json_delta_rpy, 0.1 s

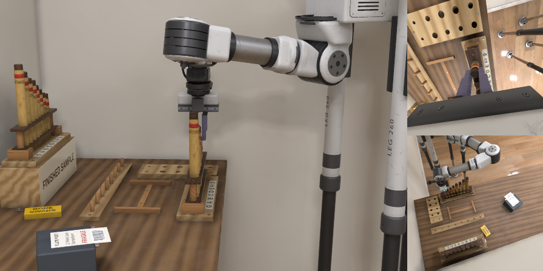R 472 -269 904, 0 0 -100, -94 33 0, 17. Base. Camera 898 1299 1308, -26 -93 -24, -96 27 -1

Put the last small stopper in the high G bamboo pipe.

{"arm": {"position": {"x": -0.3, "y": 0.0, "z": -0.7}, "grip": 0.29}}
